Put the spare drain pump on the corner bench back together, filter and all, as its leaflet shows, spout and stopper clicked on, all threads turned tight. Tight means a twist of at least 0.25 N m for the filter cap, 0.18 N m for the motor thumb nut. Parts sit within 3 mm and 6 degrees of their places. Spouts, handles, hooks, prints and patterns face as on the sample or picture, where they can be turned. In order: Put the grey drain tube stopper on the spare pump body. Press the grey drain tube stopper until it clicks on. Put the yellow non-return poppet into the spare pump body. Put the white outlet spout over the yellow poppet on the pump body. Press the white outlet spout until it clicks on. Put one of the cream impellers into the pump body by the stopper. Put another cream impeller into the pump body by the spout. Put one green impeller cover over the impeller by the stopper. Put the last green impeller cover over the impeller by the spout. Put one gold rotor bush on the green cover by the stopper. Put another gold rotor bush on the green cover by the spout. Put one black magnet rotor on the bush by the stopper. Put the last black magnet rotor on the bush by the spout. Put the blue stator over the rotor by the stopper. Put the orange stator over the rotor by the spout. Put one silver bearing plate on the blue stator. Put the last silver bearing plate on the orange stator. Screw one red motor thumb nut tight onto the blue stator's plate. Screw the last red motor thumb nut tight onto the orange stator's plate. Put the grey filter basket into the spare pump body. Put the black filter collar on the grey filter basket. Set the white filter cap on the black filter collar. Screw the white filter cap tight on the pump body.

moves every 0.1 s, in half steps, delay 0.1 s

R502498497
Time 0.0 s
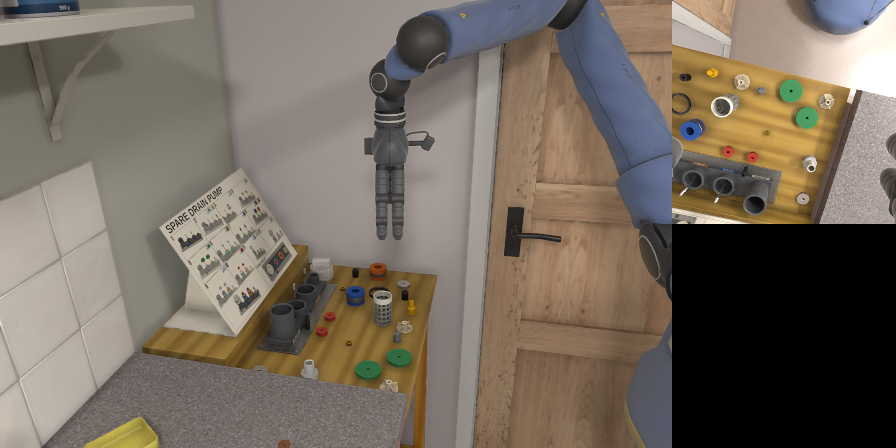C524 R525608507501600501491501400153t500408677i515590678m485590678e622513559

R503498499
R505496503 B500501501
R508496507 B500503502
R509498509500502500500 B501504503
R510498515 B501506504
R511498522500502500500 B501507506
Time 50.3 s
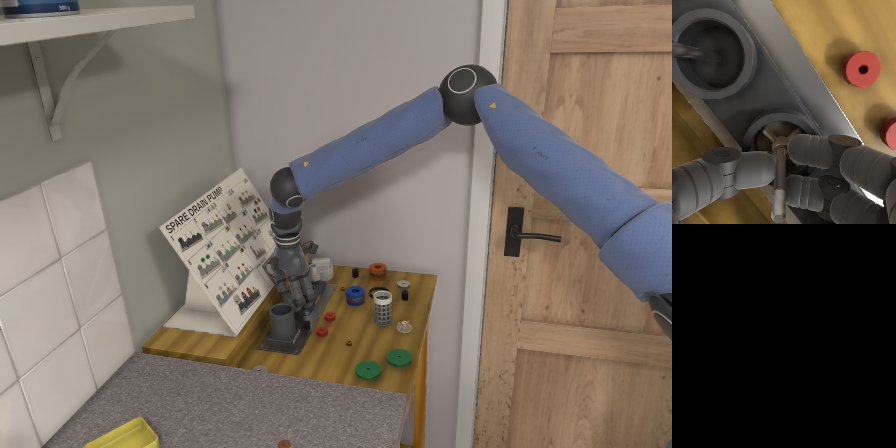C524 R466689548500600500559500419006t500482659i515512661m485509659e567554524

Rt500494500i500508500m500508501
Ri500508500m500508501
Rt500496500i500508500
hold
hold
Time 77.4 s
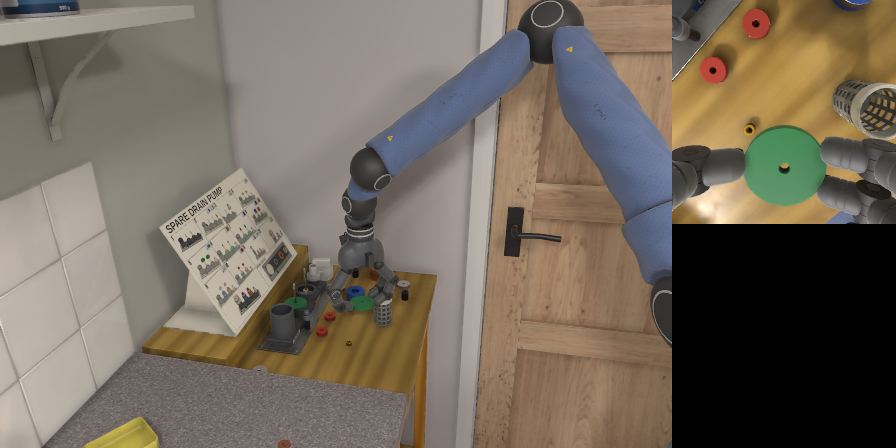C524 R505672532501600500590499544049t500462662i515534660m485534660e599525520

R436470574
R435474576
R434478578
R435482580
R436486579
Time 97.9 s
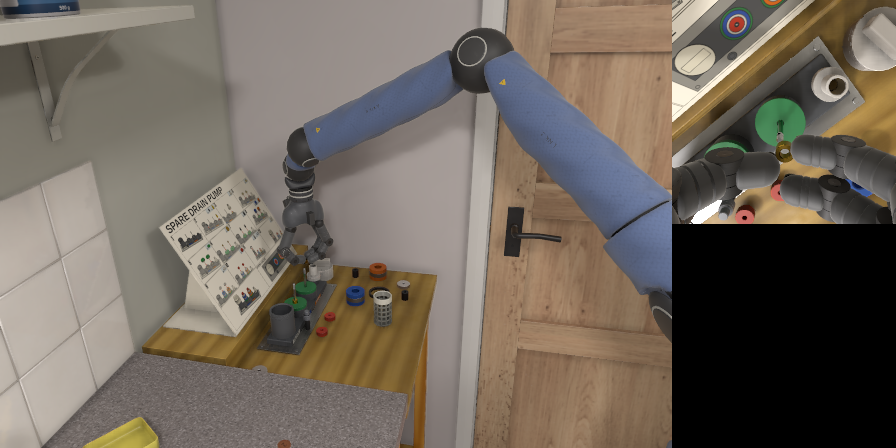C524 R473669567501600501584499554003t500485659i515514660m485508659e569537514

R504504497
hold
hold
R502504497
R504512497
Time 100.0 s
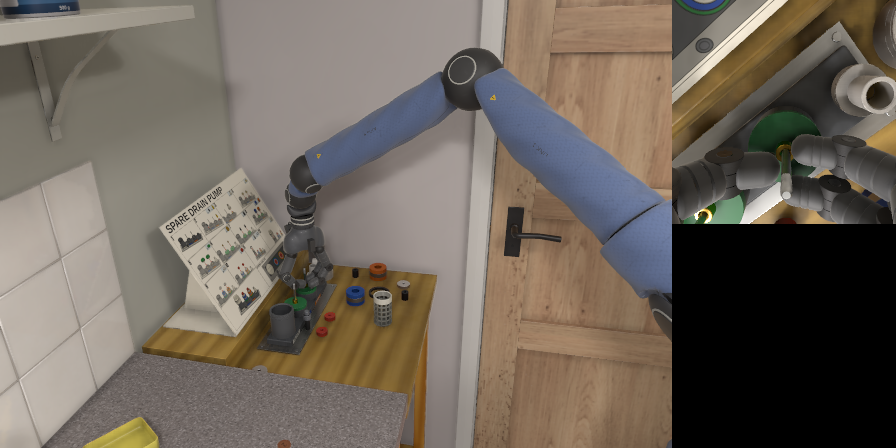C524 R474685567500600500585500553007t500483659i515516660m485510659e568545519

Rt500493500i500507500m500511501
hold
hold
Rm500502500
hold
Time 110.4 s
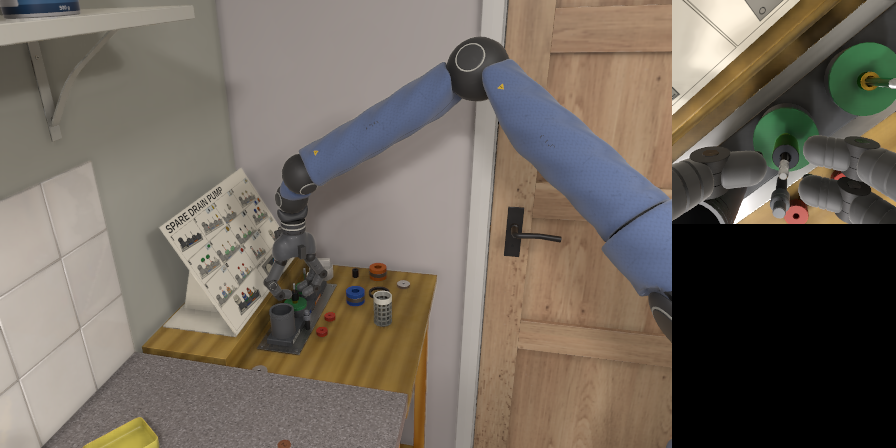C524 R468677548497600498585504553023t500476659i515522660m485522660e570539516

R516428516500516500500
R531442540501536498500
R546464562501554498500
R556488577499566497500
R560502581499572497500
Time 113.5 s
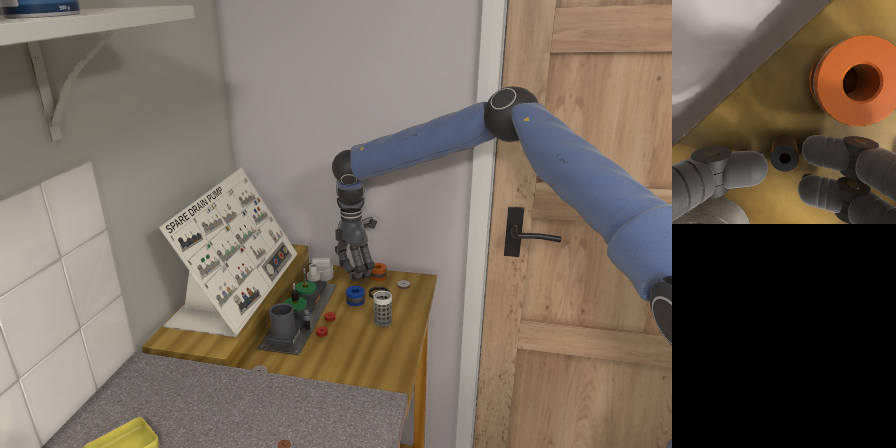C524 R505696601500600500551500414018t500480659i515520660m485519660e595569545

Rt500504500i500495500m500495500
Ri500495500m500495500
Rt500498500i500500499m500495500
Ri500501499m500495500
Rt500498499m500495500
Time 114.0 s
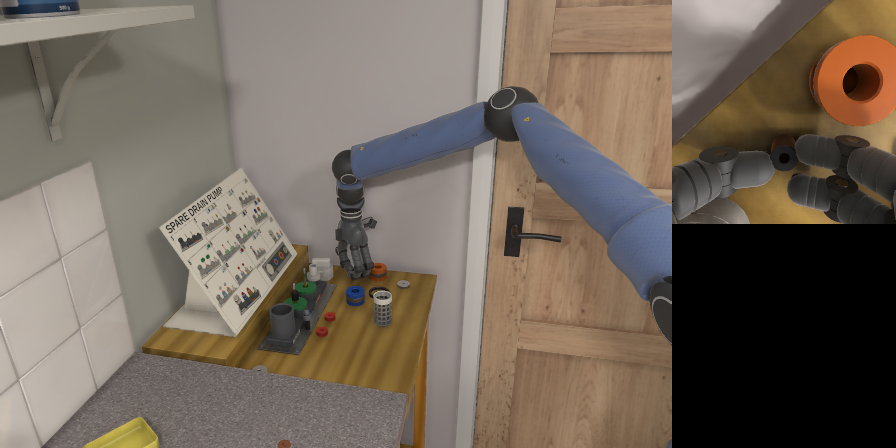C524 R505696601500600500551500414012t500480659i515517660m485512660e595569545

Rm500495500
Rt500502499i500499500m500500499
Rt500504499i500497500m500500499
Rt500504500m500498500
Rt500501500i500499500m500500501
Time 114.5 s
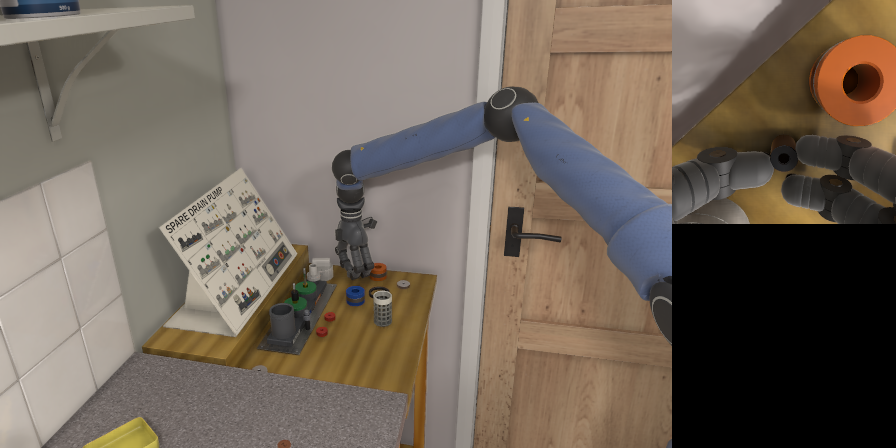C524 R505696601500600500551500414008t500482659i515517660m485509660e596569545

Rt500501499i500499499m500499500
R502492497
R501476494t500503499i500497499m500498499
R498454492
R486432481
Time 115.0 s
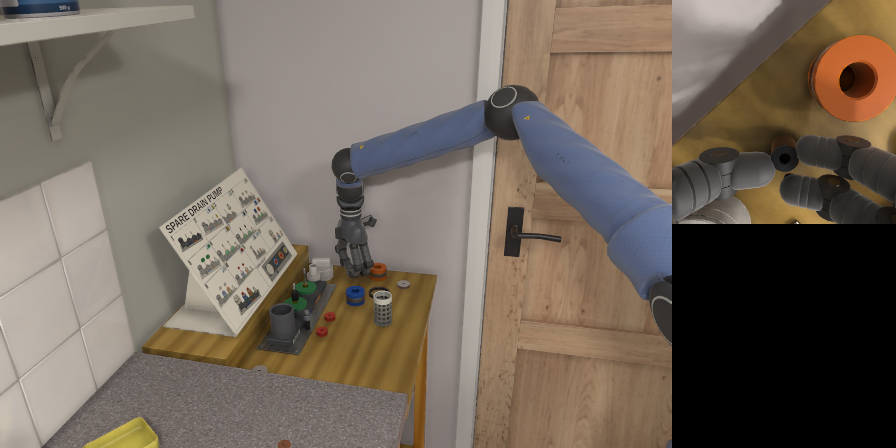C524 R505692600500600500551500414007t500483658i515517660m485507659e596567545

R471418466
R457416453
R449424447i500496498
R442436440
R437444436
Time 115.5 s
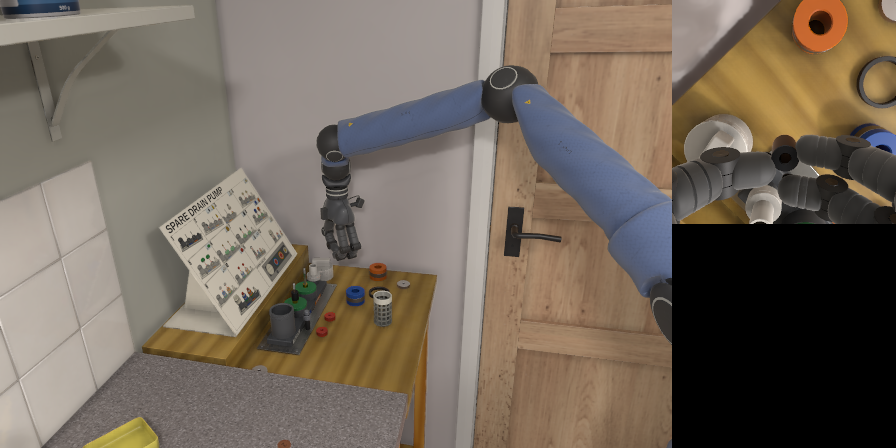C524 R491671587500600500550500414007t500483659i515517660m485507659e589555537

R435452432
R433460431
R433474431
R437488436
R455504452
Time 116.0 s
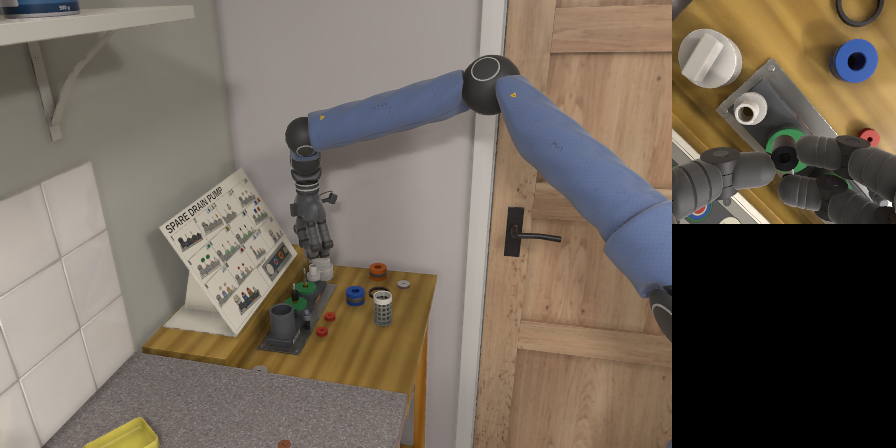C524 R473665570501600501550500414007t500483659i515517660m485507659e576550528

R478516474
R494512490
hold
hold
hold
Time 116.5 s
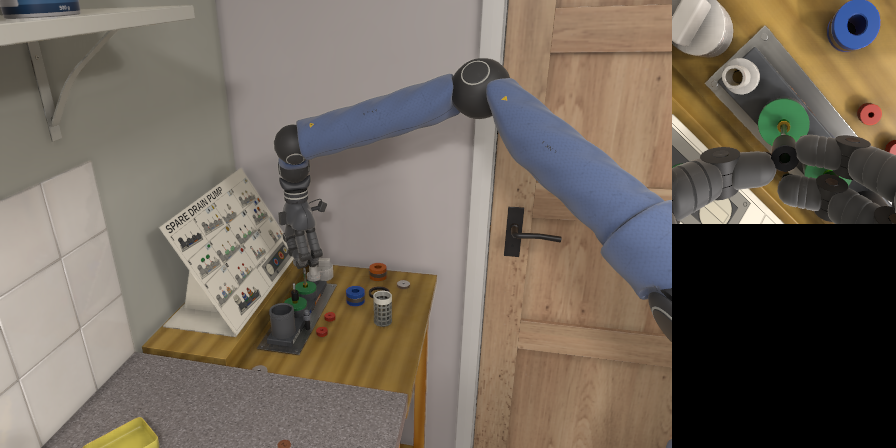C524 R471668568500600500550500414007t500483659i515517660m485507659e573551527

R502496497499500502500
hold
R503500499
R502506501
R502512501
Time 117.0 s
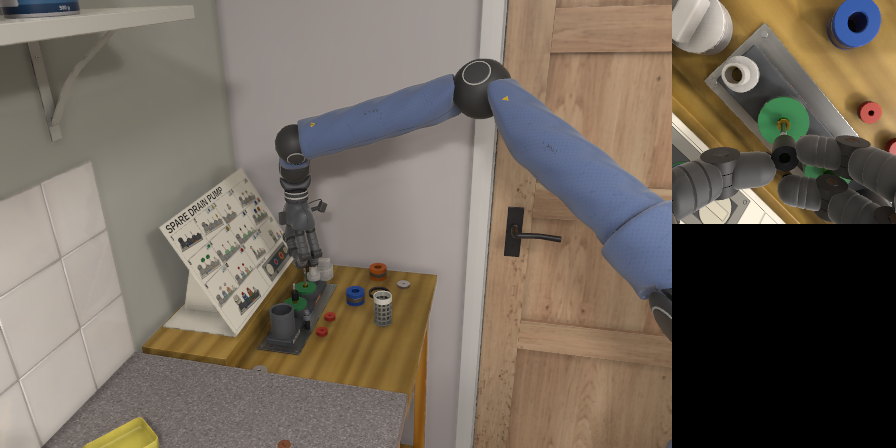C524 R471669568500600500551500414007t500483659i515517660m485507659e574552528

R503514499
R502522497
R502536497
R503544499
R503544499
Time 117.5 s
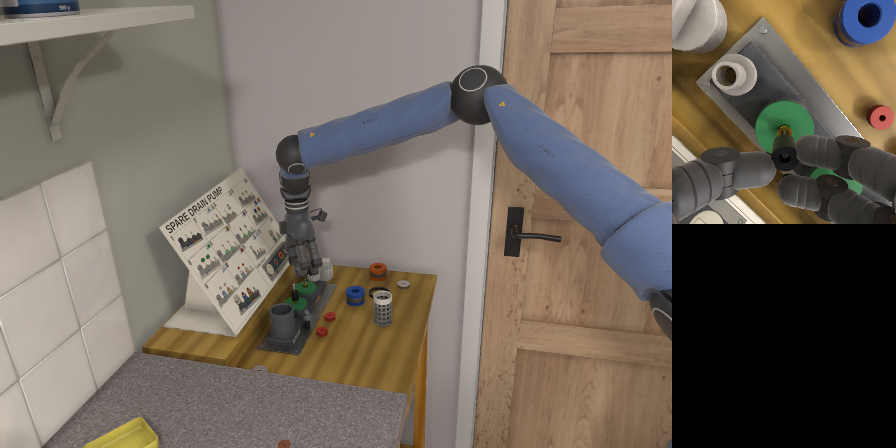C524 R471677568500600500551500414007t500483659i515517660m485507659e572556529

R504530497
R504512497
hold
hold
hold
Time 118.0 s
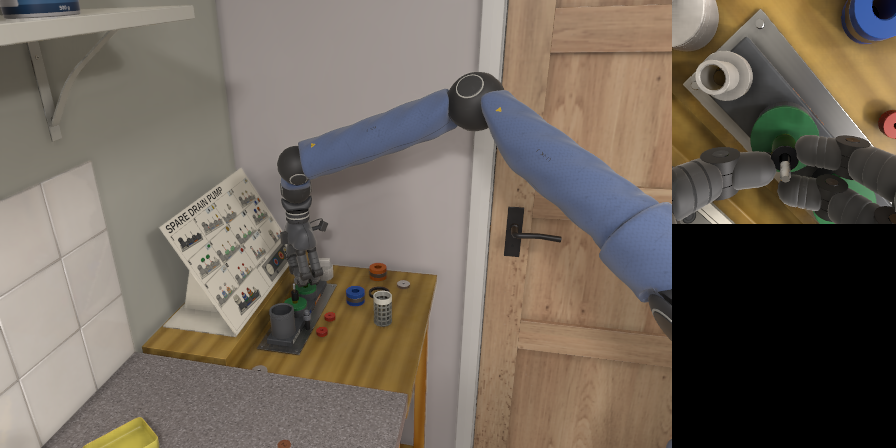C524 R471682568500600500550500414007t500483659i515517660m485507659e572558530

hold
Ri500497499
R504494497t500501500i500499500
Rt500499500i500501500
R501490498t500498500i500502500m500502500
R503476499t500497500i500503500m500504500e494506499
R505458498t500496500i500504500m500505500
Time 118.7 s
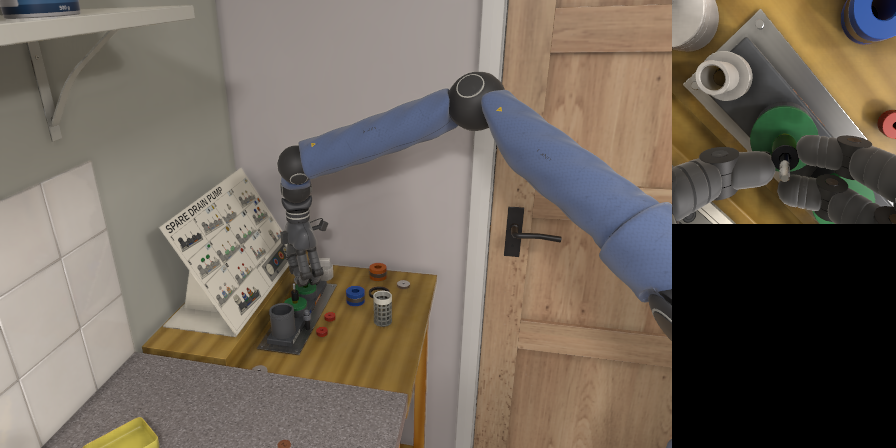C524 R471681568500600500551500414009t500481659i515518660m485507659e573558530

R523448496t500491500i500509500m500516501
R539448496t500484500i500516502m500523501
R561470497t500484504i500517506m500524505e554506530
R574492498i500511503e564514538
R582512500e561494522
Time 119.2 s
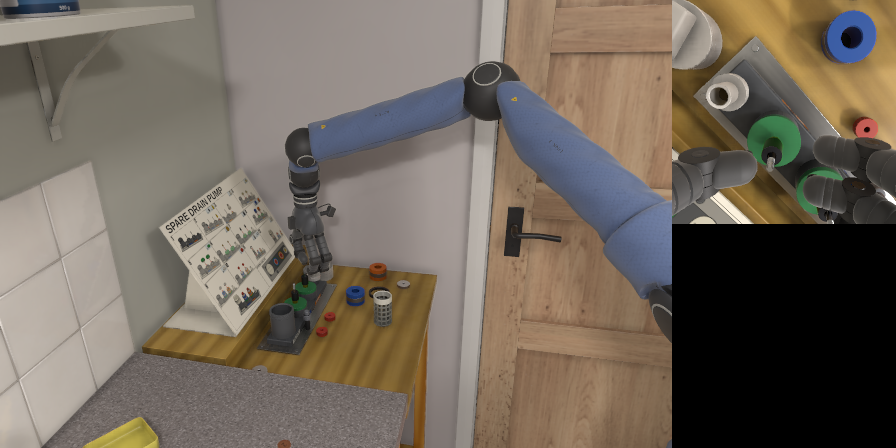C524 R480671568499600500551500414046t500465661i515535664m485532662e587555536

R586522497e553470504
R587532496m500501500e554482509
R584538496
R572544499
R546538500t500500499
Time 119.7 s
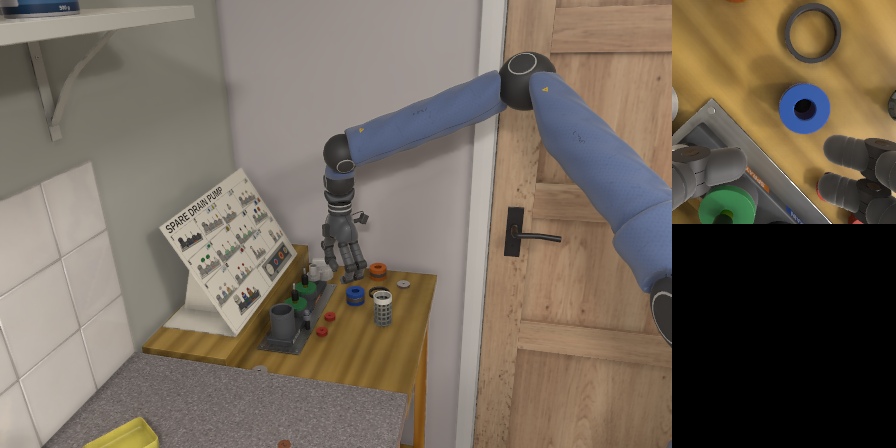C524 R502680568499600500551500414053t500462663i515537664m485537664e604552541

R524526497
R509510496
hold
hold
hold
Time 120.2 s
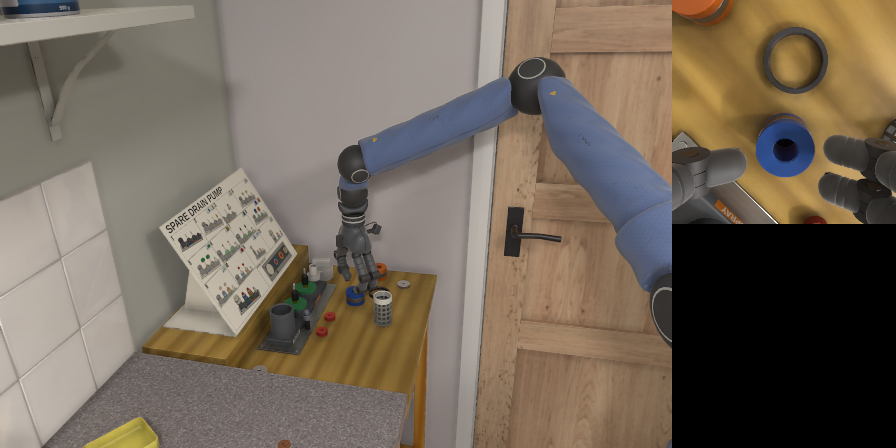C524 R506685568500600500550500414053t500462662i515537664m485537664e606554542

hold
R501508498
R501522498503498499500
R501532498
R501532498
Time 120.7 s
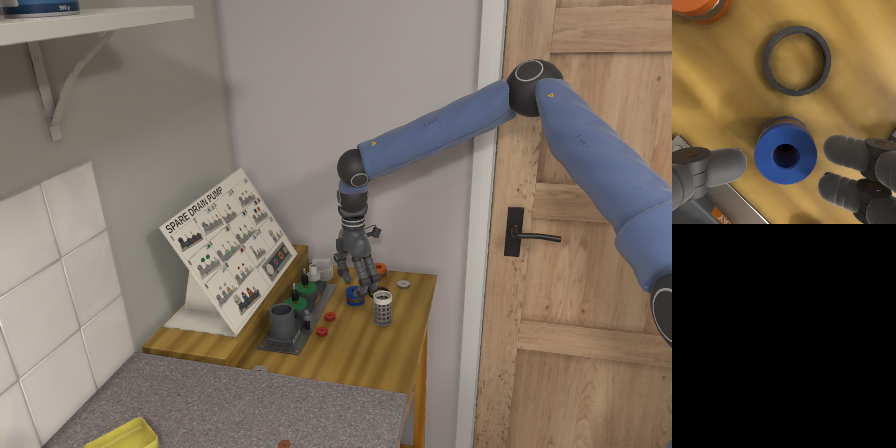C524 R506689568500600501551500414053t500462662i515537664m485537664e604556543

R503526499
R504518497
hold
hold
hold
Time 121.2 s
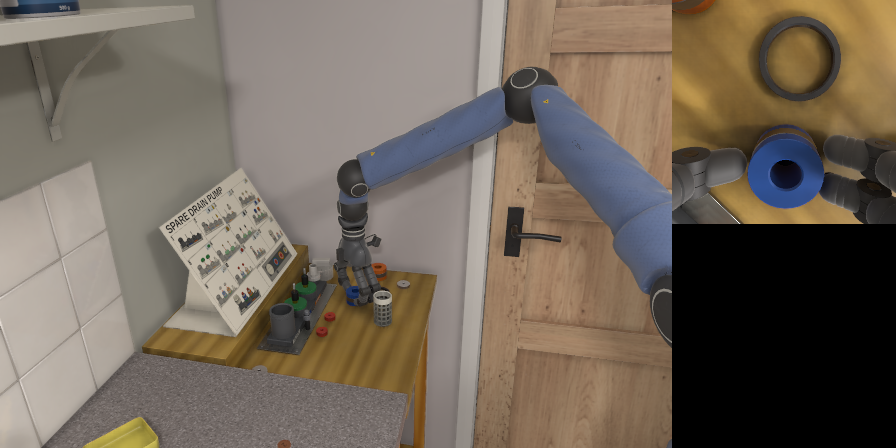C524 R506694568500600501551500414053t500462662i515537664m485537664e604559544

hold
Rt500503497i500496496m500497496
Rt500511496i500488496m500489496
Rt500502500i500499500m500499500
Rt500499500i500499499m500499499
Rt500497502i500498499m500497498
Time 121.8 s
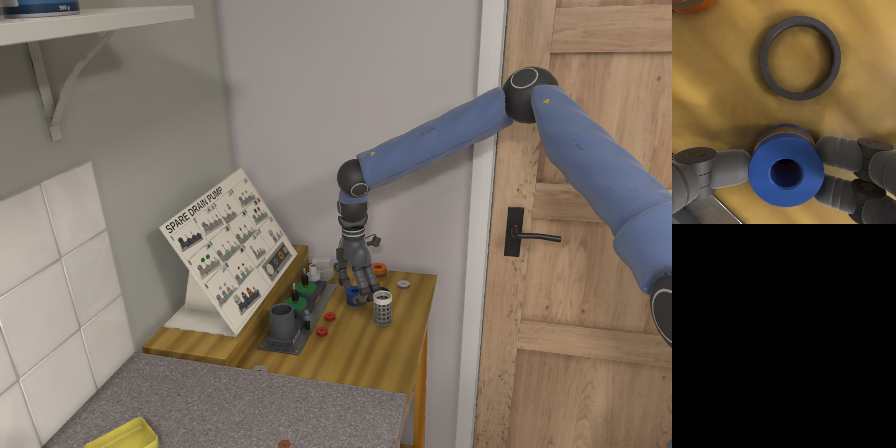C524 R506694568500600501551501414046t500465660i515533661m485533662e604559544

R503498499t500501500i500494497m500494497
Rt500505499i500493497m500493497
hold
Rt500506496i500495498m500494498
Ri500495499
R501490498t500506497
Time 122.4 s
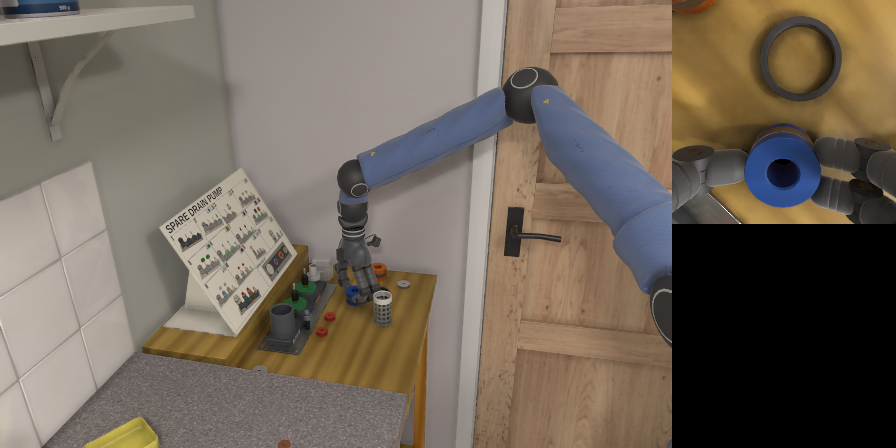C524 R506695568500600501551501414041t500466660i515528659m485529659e604559544

R499474497
R498454495
R490430490
R476412485
R459408479
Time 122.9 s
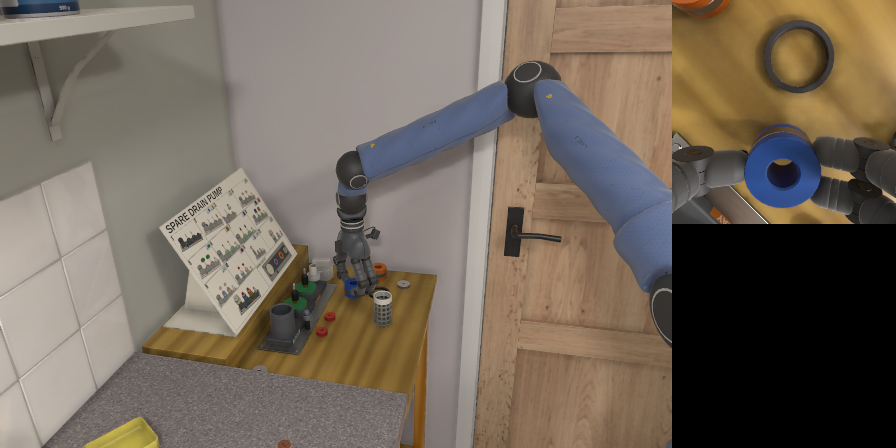C524 R504684567500600501551501414040t500466660i515528660m485528659e604552540

R447416473
R434428466498502499500
R426438464
R419450460499500502500
R416462458
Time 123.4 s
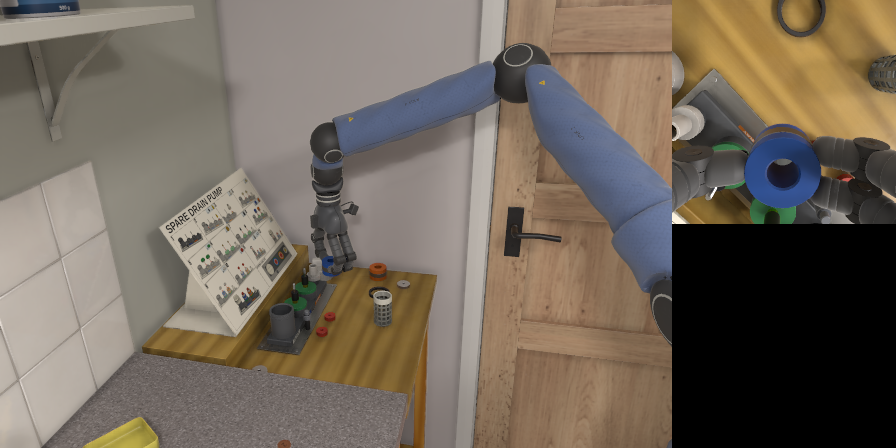C524 R487665559501600500550500414040t500466660i515528660m485528659e589544531

R418478459
R424496460
R446514470
R470520484
R491514495
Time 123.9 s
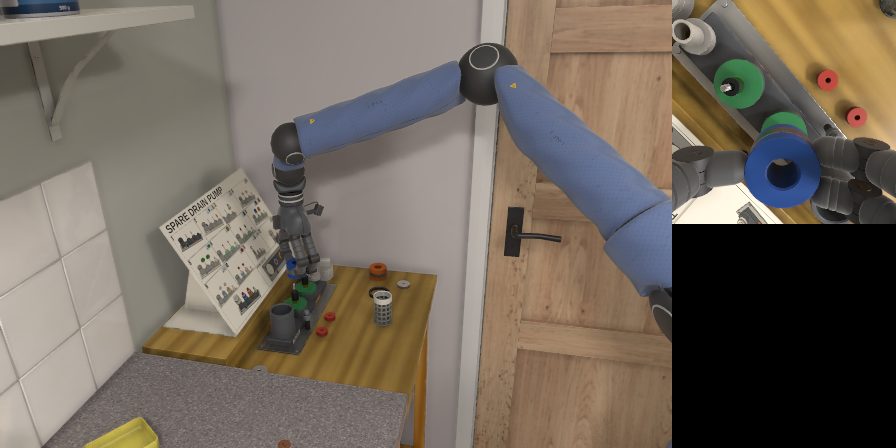C524 R468665550501600500551500414040t500466660i515528660m485528659e573545523

hold
hold
hold
hold
hold
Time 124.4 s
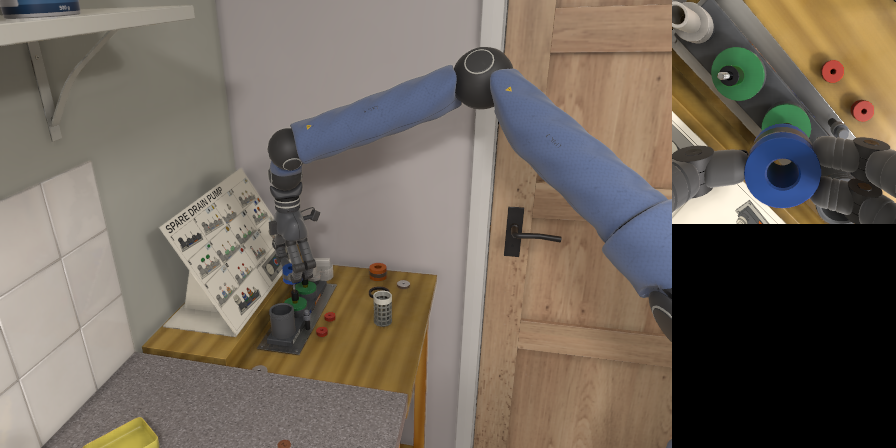C524 R467666550500600500551500414040t500466660i515528660m485528659e573546523

R505498496
R508500493
R507506492
R505510496
R504516497
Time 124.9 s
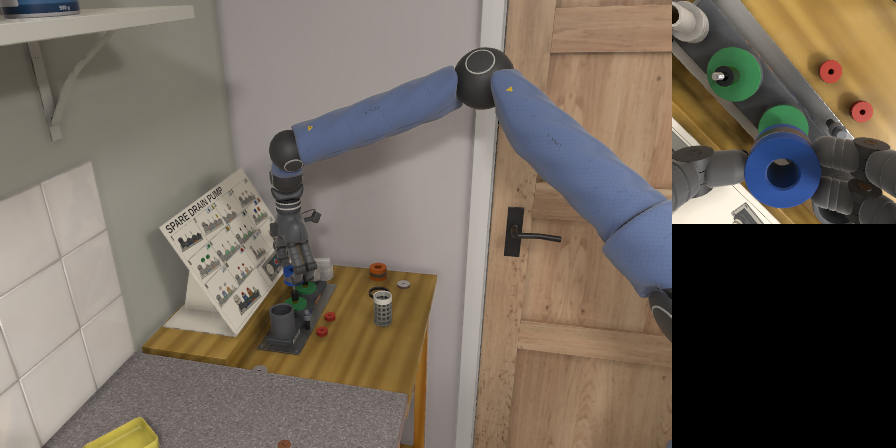C524 R468668549500600500551500414040t500466660i515528660m485528659e573546524

R503522499
R501536498
R501546498
R504548497
R504536497
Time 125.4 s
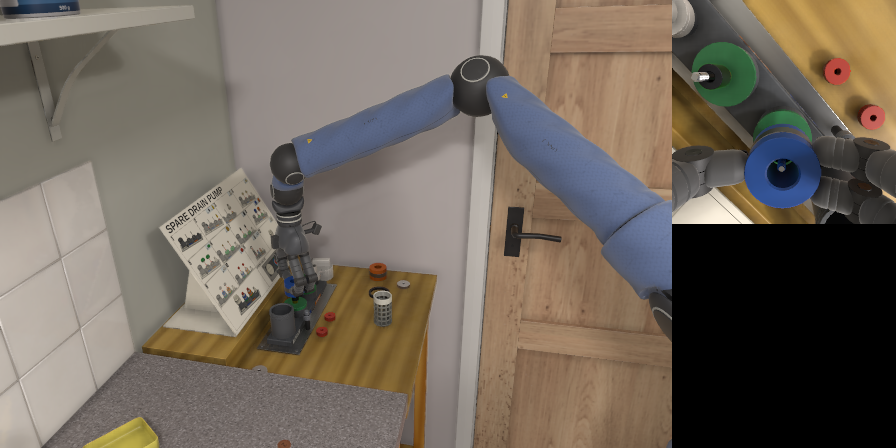C524 R468678549500600500551500414040t500466660i515528660m485528659e571552526

R504518497
hold
hold
hold
hold
